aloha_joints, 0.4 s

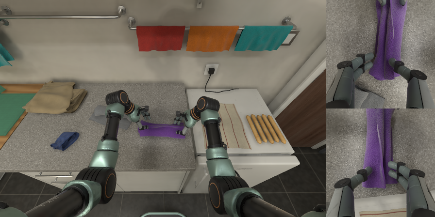R joints 20 -8 82 20 -94 3, 552 -79 203, 12 46 -88, 99 0 13, 36, tips 0 -28 145, 12 25 147, -12 26 147. L joints 25 -7 78 20 -94 3, 575 88 214, 12 -44 -89, -99 0 -13, 35, tips 0 27 145, 12 -24 147, -12 -26 147. Torso joints 871. Base. Head 0 50. Camera 131 0 868, 64 0 -77, 0 -100 0
[0.432, -0.116, 1.360, 0.341, -1.641, 0.056, 0.28, 0.000, 0.027, 0.145, 0.012, -0.024, 0.147, -0.012, -0.026, 0.147, 0.349, -0.133, 1.438, 0.344, -1.635, 0.050, 0.28, 0.000, -0.028, 0.145, 0.012, 0.025, 0.147, -0.012, 0.026, 0.147, 0.871, 0.000, 0.000, 0.000, -0.002, 0.878]

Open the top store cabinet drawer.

[0.461, -0.112, 1.319, 0.343, -1.591, 0.036, 0.27, 0.000, 0.026, 0.146, 0.012, -0.025, 0.147, -0.012, -0.024, 0.147, 0.376, -0.129, 1.399, 0.347, -1.584, 0.030, 0.27, 0.000, -0.026, 0.146, 0.012, 0.025, 0.147, -0.012, 0.025, 0.147, 0.871, 0.000, 0.000, 0.000, -0.002, 0.876]
